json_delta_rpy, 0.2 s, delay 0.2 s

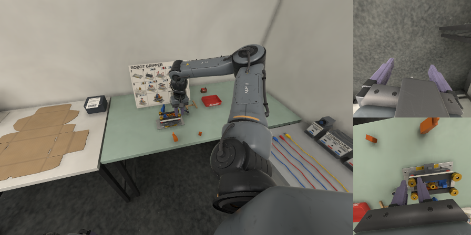R 217 -694 892, 0 0 -100, 93 38 0, 27. L 487 -49 775, 0 0 -100, 0 -100 0, 94. Base. Head -84 44. Camera 169 -82 1446, 8 -72 -69, -99 -10 0

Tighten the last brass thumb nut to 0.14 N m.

{"right": {"position": {"x": -0.1, "y": 0.8, "z": 0.1}, "rotation": {"roll": 0.0, "pitch": 0.0, "yaw": 2.0}}}
